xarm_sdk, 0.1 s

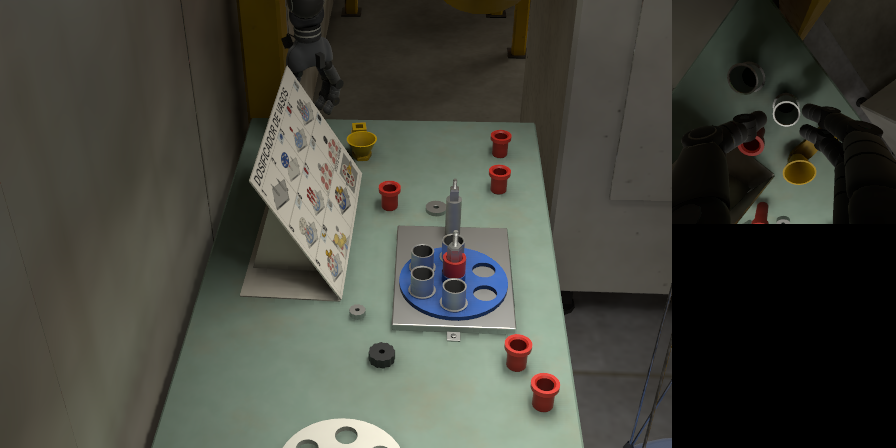R 846 -629 903, 0 0 -100, -79 -62 0, 45, tips 0 -34 176, 15 33 178, -15 33 178. Base. Camera 763 1291 2009, 2 -80 -60, -100 0 -3
arm.set_servo_cartesian([845.6, -628.8, 902.9, 179.9, 0.1, -51.7])
arm.set_gripper_position(250)
arm.move_thumb(0.0, -34.4, 176.2)
arm.move_index(15.2, 32.6, 177.7)
arm.move_middle(-15.2, 33.0, 177.7)
base.move(0.0, 0.0, 0.0)

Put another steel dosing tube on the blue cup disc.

arm.set_servo_cartesian([843.6, -629.0, 894.0, 179.9, 0.1, -51.7])
arm.set_gripper_position(270)
arm.move_thumb(0.0, -36.4, 176.2)
arm.move_index(15.2, 34.6, 177.7)
arm.move_middle(-15.2, 35.0, 177.7)
